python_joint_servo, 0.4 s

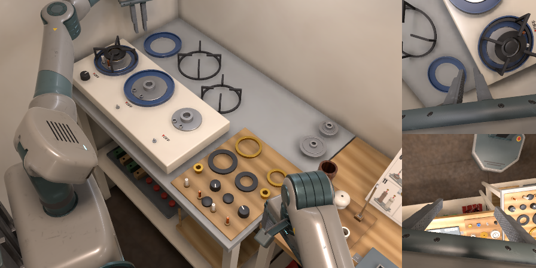R joints 124 54 -91 123 -59 100 -108, 431 -261 275, 0 0 -100, 0 100 0, 128. L joints 122 73 -120 51 -82 97 -117, 503 800 147, -1 -2 -100, -100 6 1, 23. Torso joints 646. Base. Camera 108 -522 1135, 28 58 -77, 90 -44 0
right.servo_j([2.165, 0.940, -1.593, 2.154, -1.022, 1.751, -1.880])
right.gripper.move(0.128)
left.servo_j([2.128, 1.271, -2.098, 0.892, -1.437, 1.691, -2.041])
left.gripper.move(0.023)
torso.move(0.646)
base.move(0.000, 0.000, 0.000)

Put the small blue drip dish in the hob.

right.servo_j([2.166, 0.941, -1.592, 2.156, -1.020, 1.751, -1.879])
left.servo_j([1.879, 1.201, -2.081, 0.698, -1.334, 1.513, -2.000])
